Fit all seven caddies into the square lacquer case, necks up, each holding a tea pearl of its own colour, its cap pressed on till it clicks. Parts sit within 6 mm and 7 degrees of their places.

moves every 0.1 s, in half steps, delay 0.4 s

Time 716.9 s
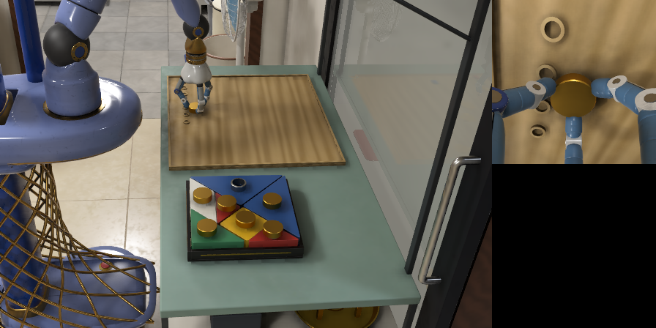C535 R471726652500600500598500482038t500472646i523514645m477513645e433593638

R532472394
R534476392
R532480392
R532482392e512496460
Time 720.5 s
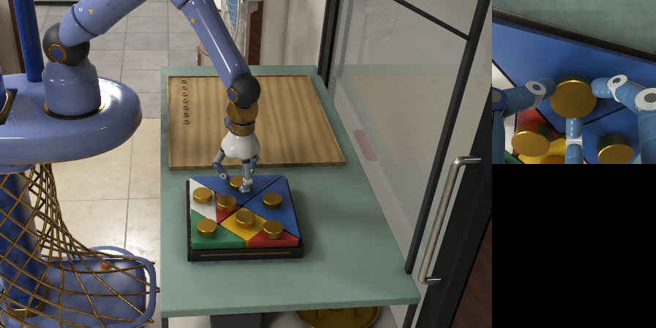C535 R503716544500600502598501482038t500472645i523514645m478513644e456601583

R498496501t500499500i501500500m499501500
Rt500499500i501501500m499501500
Rt500498500i501501500m499501500
Rt500497500i502501500m498501500
hold
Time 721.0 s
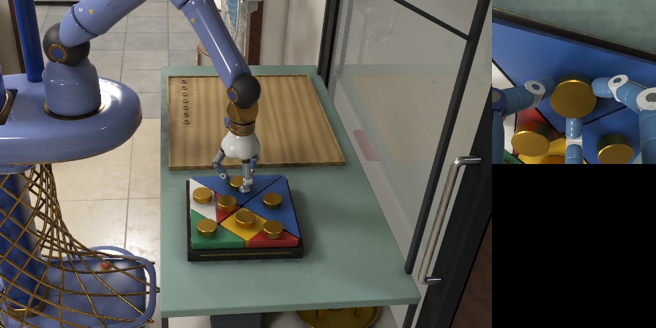C535 R503716544499600502598501482040t500471645i524514645m477514645e456601583

R500498500t500499500
R500488500t500499500i502501500m497501500
R500474500t500498501i503502501m496502501
R493452504
R484434509t500496501i504502501m496502501
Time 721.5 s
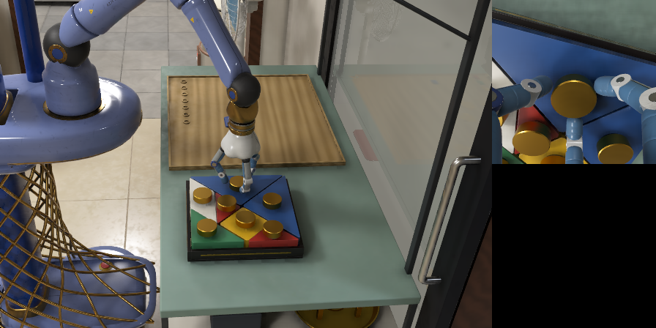C535 R503715544499600502598501482047t500467646i527516646m474516645e456601583

R468418517498500501500t500491500i508504500m492504500
R455412523t500487500i512507500m488507500
R446410527498500501500t500484500i515508500m485508500
R442412528t500483500i516509500m484509500
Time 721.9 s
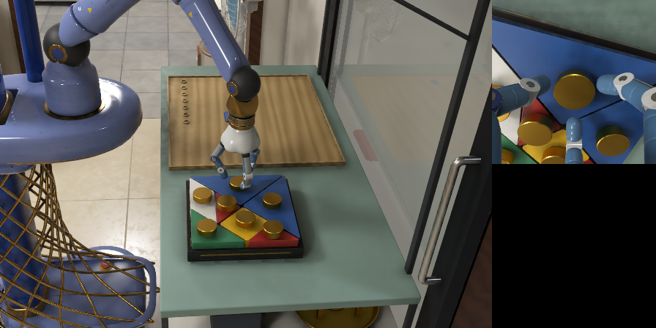C535 R503710544500600502598501482052t500465646i529517646m471517646e454598584

R446422527t500482500i516509500m484509500
R453434524t500484500i516509500m484509500
R468454517t500482500i516509500m484509500
R478472511t500483500i515509500m485509500
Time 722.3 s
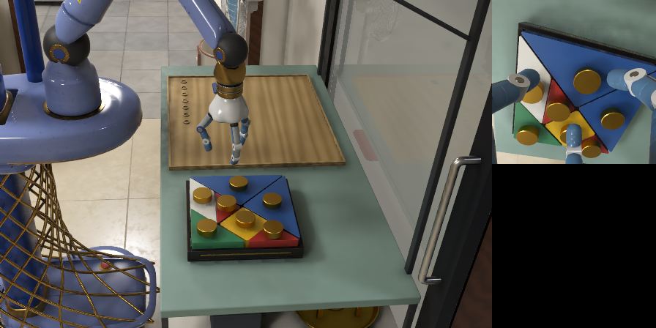C535 R494693549500600500598500482079t500452647i541524647m459524646e440586590

R489488506t500491500i510506499
R498496501t500495500
hold
hold
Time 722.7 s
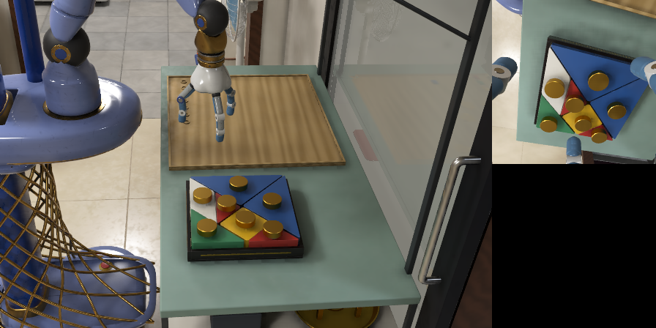C535 R485679554501600500598500482125t500429647i561535647m439535647e425578593

hold
hold
hold
hold
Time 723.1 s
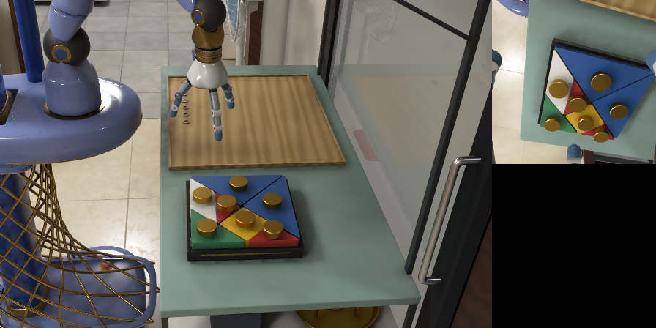C535 R483677554500600500598500482142t500418647i571541647m429541647e423578594

hold
hold
hold
hold
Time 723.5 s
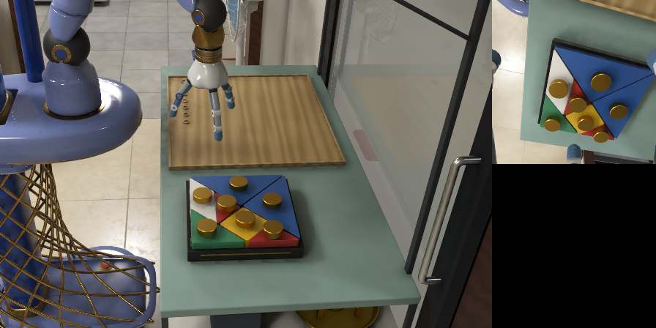C535 R483677554500600501598501482142t500417647i571541646m429541647e423578594

hold
hold
hold
hold
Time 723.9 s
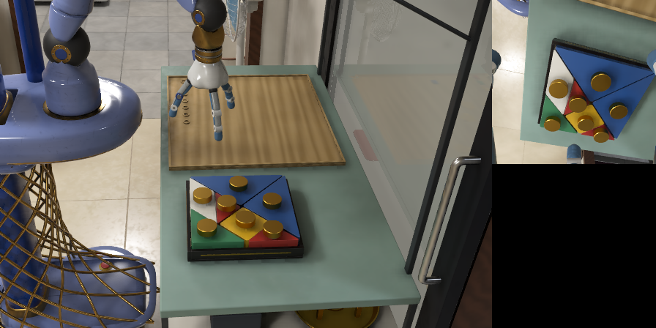C535 R483677554500600501598501482142t500417647i571541646m429541647e423578594

done
